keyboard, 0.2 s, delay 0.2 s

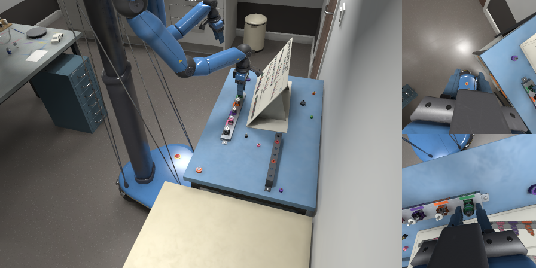R 170 961 1270, 0 100 0, 35 0 94, 33. L 70 838 1595, 22 97 11, 44 0 -90, 40. Base. Camera 1067, -3 71 71, 100 4 0

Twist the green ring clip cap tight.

R> s1 q12 x33
